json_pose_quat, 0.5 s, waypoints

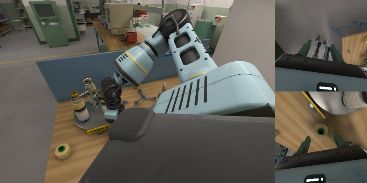R 372 -381 89, 0 1 -100, 27 -96 -1, 73. L 398 253 317, 0 1 -100, 31 -95 -1, 64. Base. Head -66 38. Camera 124 -79 577, 32 -72 -61, -91 -41 0
{"right": {"position": [0.372, -0.381, 0.089], "rotation": [0.004, -0.991, -0.135, 0.000], "gripper": 0.073}, "left": {"position": [0.398, 0.253, 0.317], "rotation": [0.003, -0.988, -0.156, -0.002], "gripper": 0.064}, "base": [0.000, 0.000, 0.000], "head": [-1.149, 0.660]}

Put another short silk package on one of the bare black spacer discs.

{"right": {"position": [0.375, -0.381, 0.063], "gripper": 0.070}}
